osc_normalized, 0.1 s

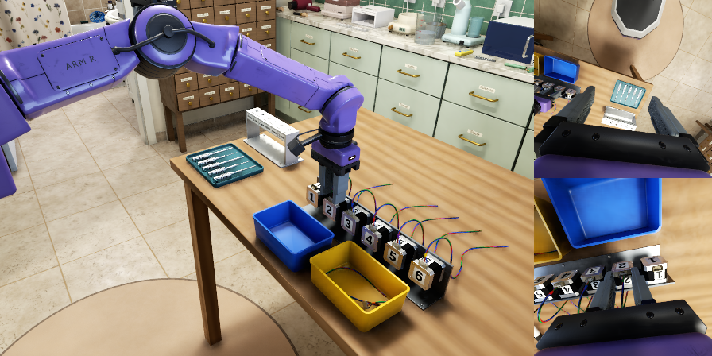R 650 -382 92, 3 0 -100, 15 99 0, 30. L 463 -60 382, 0 0 -100, 0 100 0, 94. Camera 58 -841 578, 57 64 -52, 74 -67 -1

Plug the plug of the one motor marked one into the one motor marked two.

[0.000, 0.000, 0.000, 0.000, 0.000, 0.000, 0.36, 0.000, 0.000, 0.000, 0.000, 0.000, 0.000, -1.00]
